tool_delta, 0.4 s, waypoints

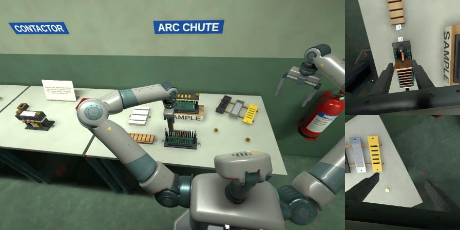R 612 646 696, 0 100 0, 73 0 -68, 128. L -46 750 618, 0 100 0, 13 0 99, 50. Base. Camera 923, -4 73 68, 100 6 0

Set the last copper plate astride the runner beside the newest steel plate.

R500500500 L500500547500500500490 B500500500
